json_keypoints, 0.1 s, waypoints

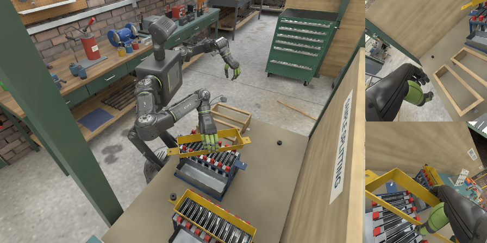R 431 -332 303, 8 -7 -99, 52 -85 11, 95, tips 14 -3 123, 22 110 121, 5 104 126, -12 108 122, -28 98 106. L 402 231 339, 0 0 -100, -94 34 0, 26, tips 15 -26 124, 21 -67 125, 4 -67 125, -13 -68 121, -27 -70 109. Base. Camera 575 -981 1024, -30 68 -67, 93 37 -5
{"right": {"points": [421.3, -323.5, 422.0, 401.1, -283.5, 296.7, 460.6, -381.4, 308.8], "thumb": [14.2, -3.4, 123.4], "index": [21.8, 110.0, 121.2], "middle": [4.8, 103.8, 126.0], "ring": [-12.2, 108.2, 121.7], "little": [-27.6, 97.8, 105.7]}, "left": {"points": [402.6, 231.6, 458.8, 380.3, 239.1, 338.9, 423.7, 223.6, 338.7], "thumb": [15.0, -26.3, 124.3], "index": [20.7, -67.3, 125.3], "middle": [4.4, -67.5, 125.1], "ring": [-12.5, -68.0, 121.4], "little": [-27.1, -70.0, 108.8]}, "base": [0.0, 0.0, 0.000]}

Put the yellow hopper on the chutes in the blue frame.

{"right": {"points": [421.1, -322.5, 423.3, 404.3, -288.3, 298.5, 458.1, -374.7, 309.6], "thumb": [10.5, 29.6, 123.0], "index": [21.7, 83.8, 126.5], "middle": [6.1, 78.9, 125.4], "ring": [-12.1, 92.6, 125.3], "little": [-28.3, 100.3, 104.4]}, "left": {"points": [402.3, 232.2, 458.7, 379.8, 240.2, 338.8, 423.5, 224.0, 338.6], "thumb": [15.3, -25.8, 124.4], "index": [20.7, -67.8, 125.3], "ring": [-12.3, -68.1, 122.9], "little": [-27.1, -70.2, 108.9]}, "base": [-2.6, 20.0, -0.250]}
